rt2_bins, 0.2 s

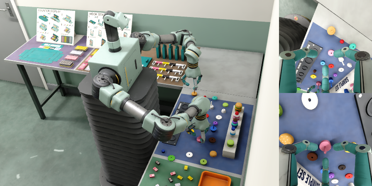R 491 -58 30, 0 0 -100, -49 87 0, 44, tips 0 -30 132, 26 15 133, -26 15 133. L 373 256 120, 0 0 -100, 50 87 0, 46, tips 0 31 133, 27 -15 133, -27 -15 132. Base. Camera 732 -1162 1262, -36 70 -62, 92 37 -11

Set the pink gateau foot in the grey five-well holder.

0 128 128 120 128 128 128 176 128 128 128 128 128 128 128 128 128 128 128 128 128 128 128 171 128 128 128 128 128 128 128 128 128 128 128 128
